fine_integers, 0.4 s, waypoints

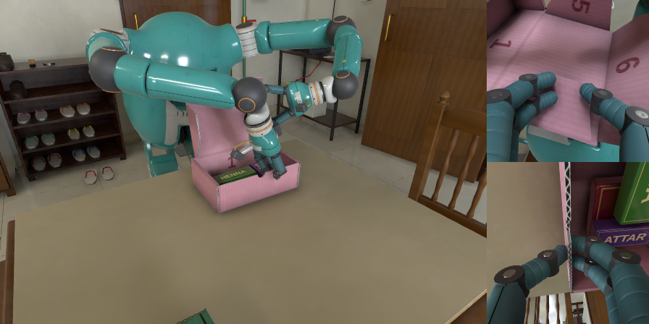R 577 35 79, -10 38 -92, -100 -3 9, 0, tips 0 -6 144, 12 7 146, -12 7 147. L 435 66 196, -52 -80 -31, -17 -25 95, 24, tips 0 22 145, 12 -21 147, -12 -19 146. Base. Camera 1155 -372 475, -78 43 -46, 48 88 0
57696,3544,7870,-20622,20299,5059,0,0,-635,14399,1151,723,14575,-1151,731,14695,43475,6558,19583,18200,-5454,-3876,2416,0,2154,14525,1152,-2073,14711,-1152,-1872,14612,0,0,0

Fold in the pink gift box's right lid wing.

57616,3550,6949,-20670,20389,5043,0,0,1462,13237,1152,-994,13755,-1152,-1358,13687,46686,12058,19605,18638,-3077,-2125,2527,0,2192,14608,1152,-2061,14717,-1151,-2094,14675,36,0,1
